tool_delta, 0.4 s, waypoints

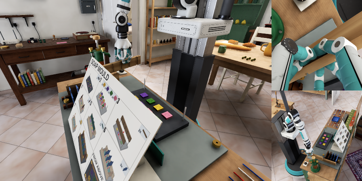R -81 309 887, 0 100 0, 54 0 -84, 18, tips 0 -11 138, 10 -12 139, 8 18 142, -7 19 142, -11 -11 140. Base. Camera 441, 0 52 86, 100 0 0

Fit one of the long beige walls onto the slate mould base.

R486533442500499479485t500513490i478515480m490467475r510467475l520523478 B500500500
